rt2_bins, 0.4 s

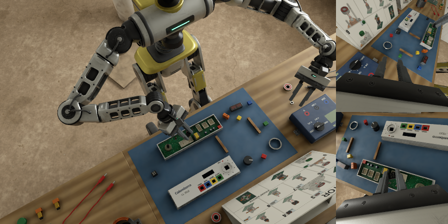R 390 -154 930, 48 31 -82, 45 -89 -8, 20. L 515 257 980, 26 -72 -64, -94 -34 0, 29. Base. Camera 767 -363 1958, -43 17 -89, 51 86 -9

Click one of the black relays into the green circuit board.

0 123 180 127 130 136 217 254 128 128 128 128 128 128 188 128 128 128
